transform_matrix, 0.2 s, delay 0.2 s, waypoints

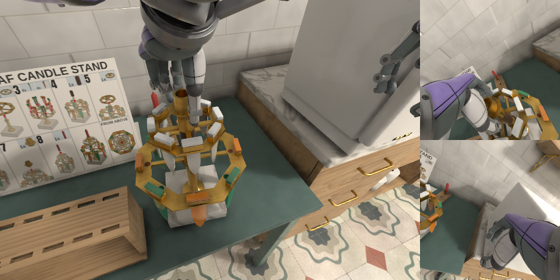R 459 -221 1074, 0 0 -100, 97 25 0, 41, tips 15 19 124, 23 75 125, 7 75 126, -10 40 66. L 436 90 1042, 0 0 -100, -79 -61 0, 58, tips 15 -10 124, 23 -83 125, 7 -83 125, -10 -40 66. Base. Camera 192 12 1217, 70 10 -71, 14 -99 0
right matrix: -0.246 0.969 0.001 0.459 0.969 0.246 0.003 -0.221 0.002 0.002 -1.000 1.074; gripper: 0.041; thumb: 0.015 0.019 0.124; index: 0.023 0.075 0.125; middle: 0.007 0.075 0.126; ring: -0.010 0.040 0.066
left matrix: 0.612 -0.791 -0.001 0.436 -0.791 -0.612 0.004 0.090 -0.004 -0.002 -1.000 1.042; gripper: 0.058; thumb: 0.015 -0.010 0.124; index: 0.023 -0.083 0.125; middle: 0.007 -0.083 0.125; ring: -0.010 -0.040 0.066
base: 0.000 0.000 0.000

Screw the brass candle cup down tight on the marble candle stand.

right matrix: -0.257 0.967 -0.005 0.459 0.967 0.257 0.006 -0.221 0.007 -0.003 -1.000 1.074; gripper: 0.042; thumb: 0.015 0.018 0.124; middle: 0.007 0.074 0.126
left matrix: 0.610 -0.793 -0.001 0.436 -0.793 -0.610 0.006 0.091 -0.005 -0.003 -1.000 1.042; gripper: 0.039; thumb: 0.015 -0.021 0.124; index: 0.023 -0.072 0.125; middle: 0.007 -0.073 0.125; ring: -0.010 -0.040 0.065
